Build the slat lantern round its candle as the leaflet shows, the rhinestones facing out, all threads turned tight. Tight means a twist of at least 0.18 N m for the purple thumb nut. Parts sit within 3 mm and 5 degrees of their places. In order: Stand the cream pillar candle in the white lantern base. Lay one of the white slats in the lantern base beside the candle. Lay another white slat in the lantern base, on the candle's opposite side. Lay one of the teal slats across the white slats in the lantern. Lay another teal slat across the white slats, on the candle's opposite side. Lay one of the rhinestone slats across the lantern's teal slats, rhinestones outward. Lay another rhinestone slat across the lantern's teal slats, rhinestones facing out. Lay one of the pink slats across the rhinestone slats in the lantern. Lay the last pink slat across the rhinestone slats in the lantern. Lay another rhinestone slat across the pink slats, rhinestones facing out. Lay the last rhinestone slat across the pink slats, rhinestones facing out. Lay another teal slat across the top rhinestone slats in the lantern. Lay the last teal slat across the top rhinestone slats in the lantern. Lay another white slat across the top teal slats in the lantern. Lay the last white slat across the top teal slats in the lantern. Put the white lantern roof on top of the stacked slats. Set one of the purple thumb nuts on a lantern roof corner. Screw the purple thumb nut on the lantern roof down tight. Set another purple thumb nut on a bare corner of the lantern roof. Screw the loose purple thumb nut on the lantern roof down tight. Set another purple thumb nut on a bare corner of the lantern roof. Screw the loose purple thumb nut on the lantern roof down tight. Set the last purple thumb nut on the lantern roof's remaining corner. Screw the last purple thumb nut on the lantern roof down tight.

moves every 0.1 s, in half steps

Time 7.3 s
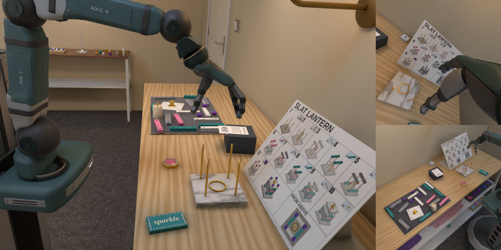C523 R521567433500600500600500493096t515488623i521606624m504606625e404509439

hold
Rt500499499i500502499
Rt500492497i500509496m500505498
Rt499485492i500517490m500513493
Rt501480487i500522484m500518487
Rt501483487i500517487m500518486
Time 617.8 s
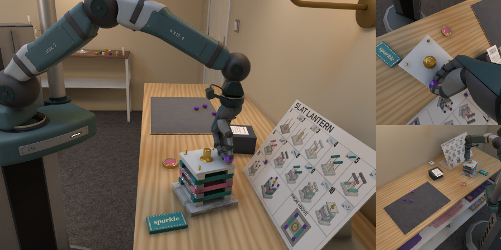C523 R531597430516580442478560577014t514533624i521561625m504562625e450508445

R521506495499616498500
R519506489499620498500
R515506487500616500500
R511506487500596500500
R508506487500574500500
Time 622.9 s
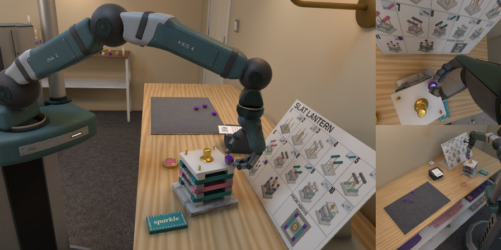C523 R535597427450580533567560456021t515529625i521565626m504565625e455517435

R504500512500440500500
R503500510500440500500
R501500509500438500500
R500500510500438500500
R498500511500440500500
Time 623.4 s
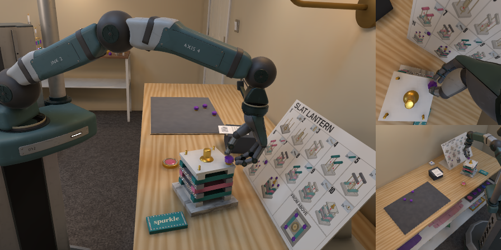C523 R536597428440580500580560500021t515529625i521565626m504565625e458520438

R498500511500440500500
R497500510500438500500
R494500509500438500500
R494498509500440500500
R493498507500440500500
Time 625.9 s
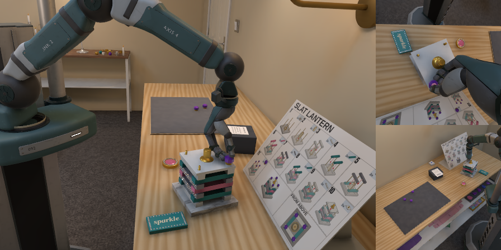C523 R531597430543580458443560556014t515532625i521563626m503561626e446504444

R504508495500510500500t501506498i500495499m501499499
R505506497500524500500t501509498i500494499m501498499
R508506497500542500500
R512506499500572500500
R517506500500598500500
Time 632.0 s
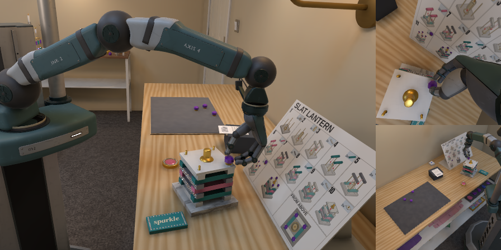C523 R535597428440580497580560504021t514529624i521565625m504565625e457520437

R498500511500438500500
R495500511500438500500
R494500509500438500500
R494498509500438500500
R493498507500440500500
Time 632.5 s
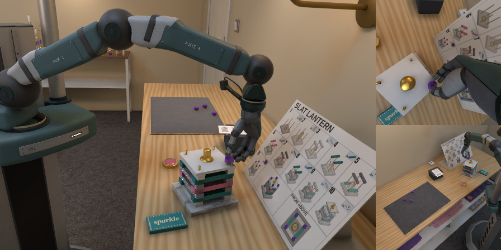C523 R535597430452580464564560547021t514529624i521565625m504565625e457519441

R490500507500440500500
R490500507500440500500
R492500506500440500500
R491500504500440500500
R490500503500440500500
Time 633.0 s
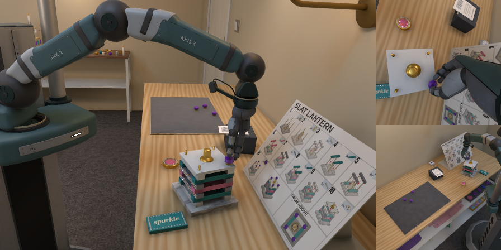C523 R534597431479580444529560574021t514529624i521565625m504565625e455515443

R490500503500442500500
R488500501501438502500
R484498499501418502500
R482498496500396500500
R481500494500388500500
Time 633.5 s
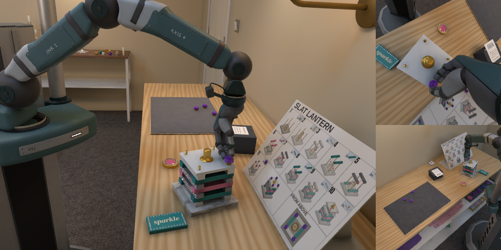C523 R532597430518580442477560576021t514529624i521565625m504565625e449507445

R483500490500396500500
R491500491500436500500
R498500497500476500500
hold
hold
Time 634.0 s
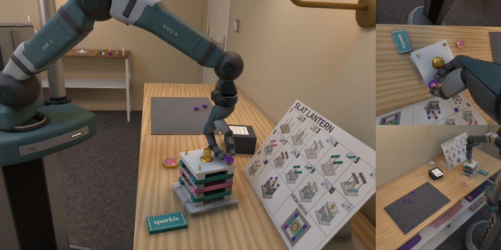C523 R531596430544580458443560555021t514529624i520565625m504565625e445503444

R501506494t501504500i501496500m500495500
R503510493
R503510493500502500500i501501500m500495500
R501508492500502500500t500503501i500502500m500495500
R503508493500504500500m500494499
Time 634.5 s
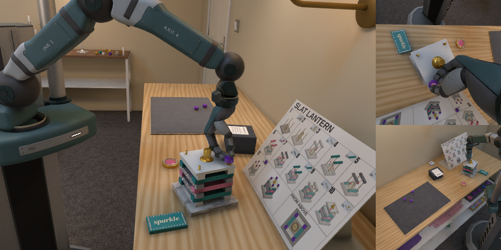C523 R531597430543580458443560556014t515533625i521563625m504561626e446504444

R503506493500508500500t500504500m500494499
R504506495500522500500t500502499i500499500m501498499
R508506497500542500500t501507497i500496499m501496498
R512506499500574500500
R514504500499600498500
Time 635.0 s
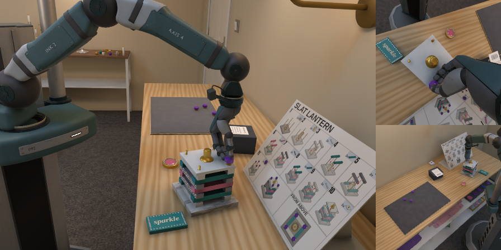C523 R532597430522580444470560574012t515535624i521562625m504562626e448507444

R516506498500614500500
R518506494500618500500
R517506490500620500500
R515506490500616500500
R511504487500598500500
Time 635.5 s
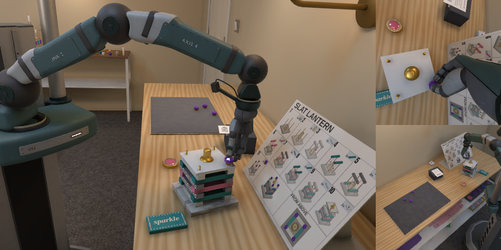C523 R534597430462580453550560563011t515536623i521562625m504562626e456516442

R506504488500576500500
R503504490500566500500
R502504489500562500500
R502506489500562500500
R500504490500564500500
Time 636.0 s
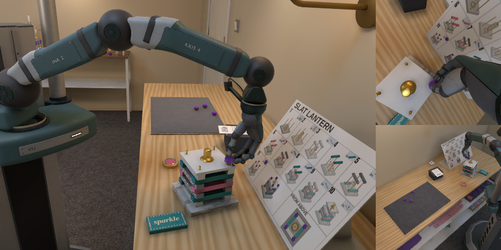C523 R535597429443580482576560524011t515536623i521562625m504562626e457520439

R499504488500564500500
R497504490500562500500
R497504490500562500500
R496504491501564502500
R496504491501564502500
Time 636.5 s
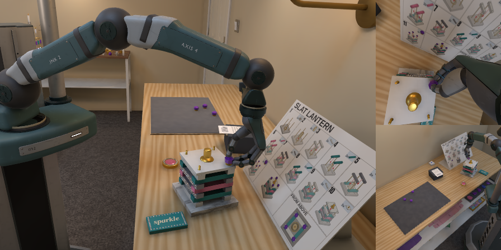C523 R535597428442580516577560479010t515536623i521562625m504562626e456519437

R494506492500566500500
R490504490500586500500
R487504489501608502500
R486504490501618502500
R485504493500612500500
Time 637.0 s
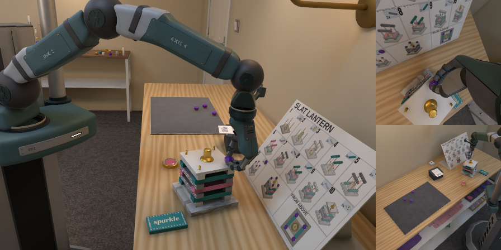C523 R534597426476580555533560427010t515536623i521561624m504562626e452512434

R489504498500572500500
hold
hold
hold
R500504503501502502500t501503500m500497499
R500502500t501496501i500504501m500502500
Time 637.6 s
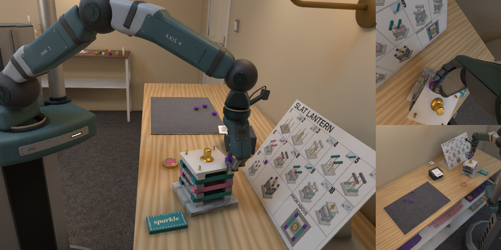C523 R533597426487580559517560422010t515536623i521561624m504562626e449509434

R502500499t501489501i500509501m500508500
R502498499t500487501i500510501m500510500
R500498497500502500500t500488500
Rt500494500
R500498500t500498500
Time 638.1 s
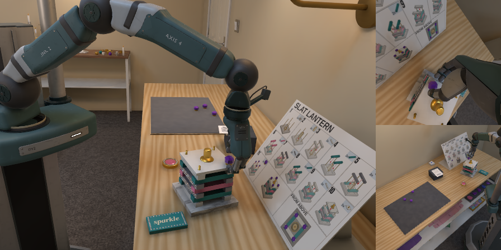C523 R534597425488580559516560422034t515522624i521571626m504571626e449509434

hold
R500494500
R500472500499494498500
R501452502498482494500
R501460504495460486500
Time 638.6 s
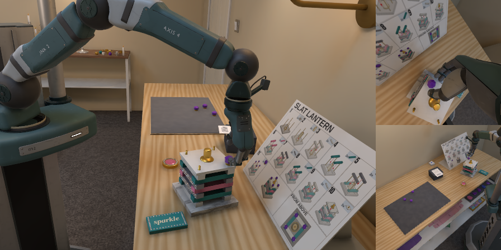C523 R534590425485581557526559423034t515522624i521571626m504572626e448507435

R499482506492440479500
R499496508488432477500
R499500508484430477500
R499502508481430477500
R498502511478432476500
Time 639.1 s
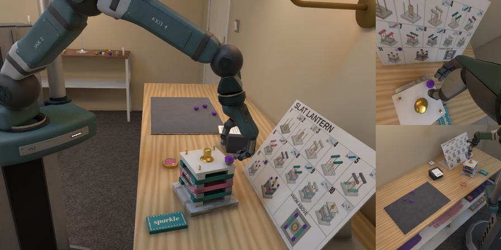C523 R533590426475592530579538451034t515522624i521571626m504572626e441500437

R496502512475434479500
R496500512473434480500
R495502511471434479500
R495506511468436479500
R494518512469444480500
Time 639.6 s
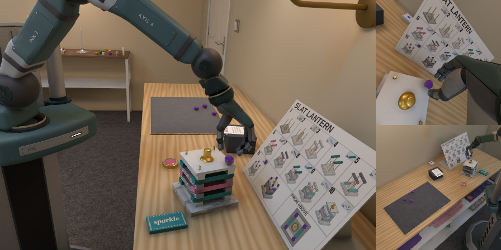C523 R533591428487599490599513500034t515522624i521571626m504572626e434494441

R494532509472454485500
R496538505483472493500
R498536501
R500522500
R500508500
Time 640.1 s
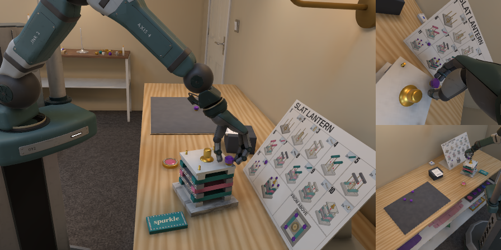C523 R532599428495597478598509516034t515522624i521571626m504572626e435494442

hold
hold
Rt500505500i500494500m500494500
hold
Rt500505500i500494500m500494500
Rt500504500i500499500m500494500
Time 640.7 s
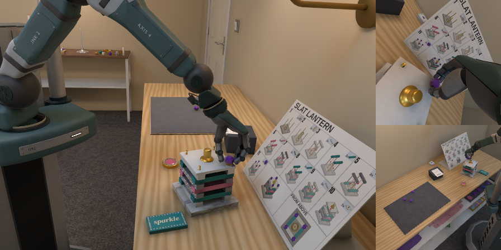C523 R532599428495598479598509516024t515527624i521567626m504566626e435494442

Rt500504500m500494499
Rt500504500m500499499
Rt500499500i500497499m500498499
Rt501511497i500489497m500494498
Rt502522492i499482494m501489496
Rt503530487i499478492m501487495
Rt503531487i499478492m501487495
Rt503530487
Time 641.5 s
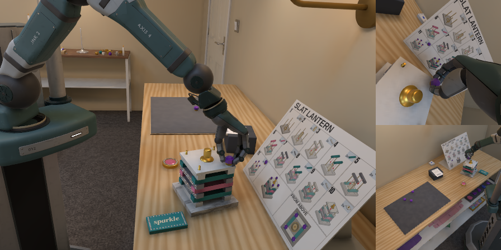C523 R532599428495598479598509516017t516532624i522564625m504563626e435495442

Rt502526489i498481493m500489495
Rt503530487i497479492m501488494
hold
R499498498502504499500
R500498497511518502500
R501496494521534502500
